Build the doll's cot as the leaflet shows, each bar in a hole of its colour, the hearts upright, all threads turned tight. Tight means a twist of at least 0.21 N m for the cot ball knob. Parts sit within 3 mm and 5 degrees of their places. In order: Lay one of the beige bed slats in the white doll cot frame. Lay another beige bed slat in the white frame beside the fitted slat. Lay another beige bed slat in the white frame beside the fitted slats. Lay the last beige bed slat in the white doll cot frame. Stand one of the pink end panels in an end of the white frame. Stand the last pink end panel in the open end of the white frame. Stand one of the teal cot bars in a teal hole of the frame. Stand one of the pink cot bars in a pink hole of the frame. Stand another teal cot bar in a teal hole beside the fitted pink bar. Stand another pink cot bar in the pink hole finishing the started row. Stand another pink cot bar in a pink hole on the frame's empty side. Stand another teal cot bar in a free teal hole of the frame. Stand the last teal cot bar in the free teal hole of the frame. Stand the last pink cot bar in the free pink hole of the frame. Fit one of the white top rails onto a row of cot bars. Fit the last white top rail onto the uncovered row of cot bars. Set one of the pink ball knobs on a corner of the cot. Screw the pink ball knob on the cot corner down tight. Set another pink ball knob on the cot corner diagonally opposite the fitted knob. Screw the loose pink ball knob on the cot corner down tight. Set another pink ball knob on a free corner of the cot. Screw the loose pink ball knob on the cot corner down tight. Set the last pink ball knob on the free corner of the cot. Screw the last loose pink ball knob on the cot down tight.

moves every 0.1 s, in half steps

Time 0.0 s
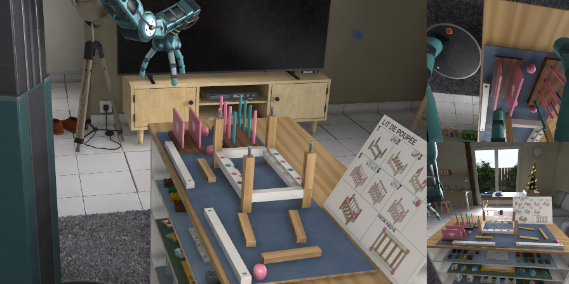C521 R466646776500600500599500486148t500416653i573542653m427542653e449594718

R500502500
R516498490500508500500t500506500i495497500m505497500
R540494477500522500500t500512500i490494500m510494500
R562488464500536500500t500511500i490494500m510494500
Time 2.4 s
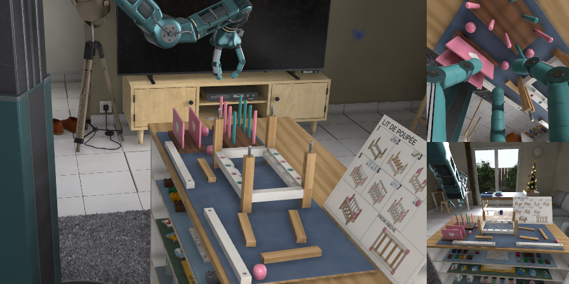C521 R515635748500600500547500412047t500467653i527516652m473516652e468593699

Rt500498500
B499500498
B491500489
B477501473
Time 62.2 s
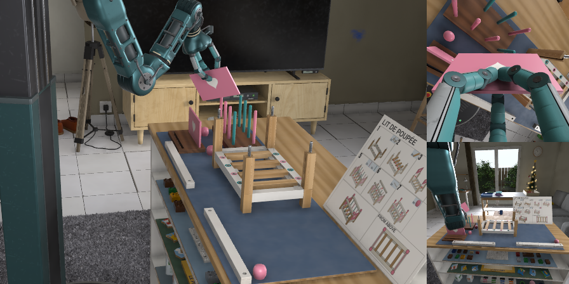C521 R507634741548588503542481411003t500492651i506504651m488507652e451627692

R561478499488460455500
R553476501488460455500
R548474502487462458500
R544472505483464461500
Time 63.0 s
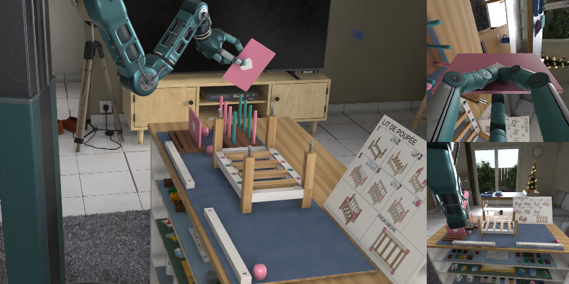C521 R529621743583550524555431452003t500492651i506504651m488507652e453627690

R524480507475468471500
R518482508476466475500
R516484507476466476500
R514486507476468475500
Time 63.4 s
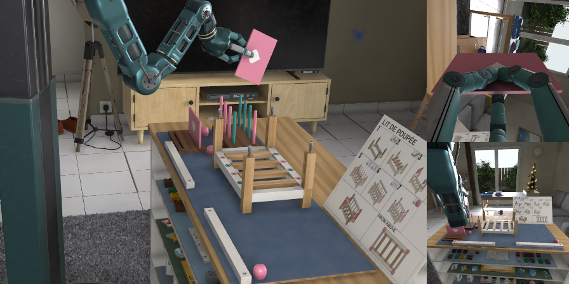C521 R534617745584538538548415480003t500492651i506504651m488507652e455626690

R512486508476470475500
R512486508476472473500
R511488506476472473500
R510492506474472475500
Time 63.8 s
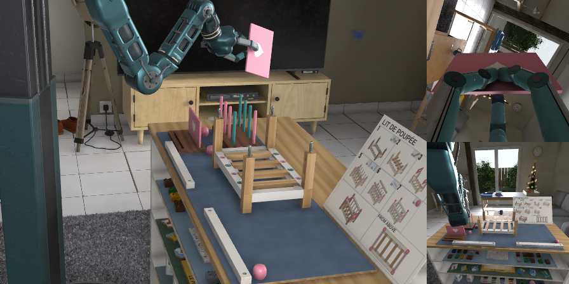C521 R536613747581530550531405505003t500492651i506504651m488507652e456626690

R505498503471472478500
R502502500467472481500
R500504498468472484500
R498506498468472486500
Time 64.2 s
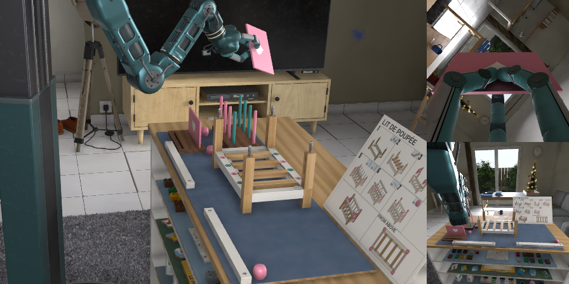C521 R537613747575530559515406529003t500492651i506504651m488507652e457625691

R498508498468470484500
R497508497470470484500
R497508495472470484500
R496510493469468482500
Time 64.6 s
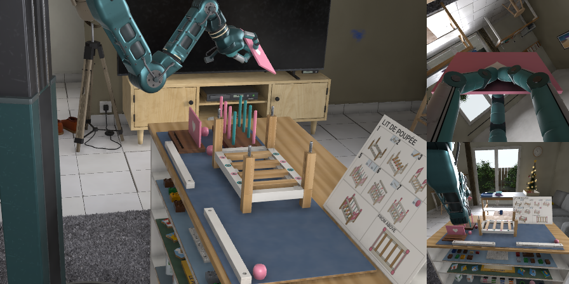C521 R536614747563538568493416554003t500492651i506504651m488507652e458625691

R495514489466468483500
R494518483464468485500
R493518477461468488500
R492520471457468491500
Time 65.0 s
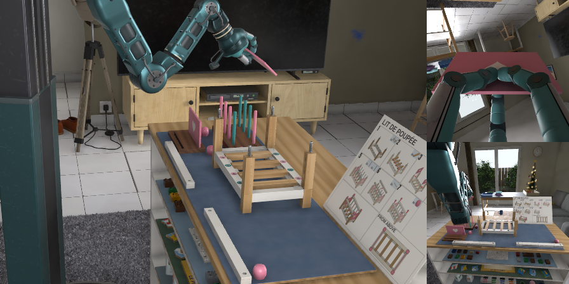C521 R534618743551551570469435569003t500492651i506504651m488507652e459624690

R493522469456468495500
R493524469454464498500
R492524465456462497500
R491522461456462497500
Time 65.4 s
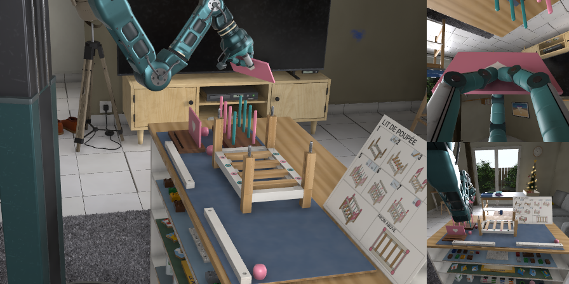C521 R532623736535571561448461576003t500492651i506504651m488507652e462623690

R492520453457464499500
R492518446455464500500
R493516438453464500500
R494514434451464502500
